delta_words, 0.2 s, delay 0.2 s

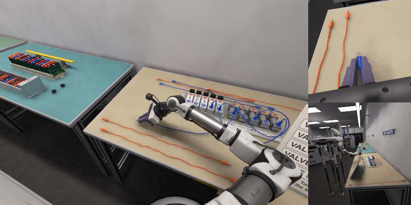R -68 555 460, -72 68 16, 22 0 98, 10. Base. Camera 593, 0 69 73, 100 0 0

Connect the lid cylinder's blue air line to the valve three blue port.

R right 92 up 37 away 30 tipnear 5 ccw 2 tipright 22 close 10
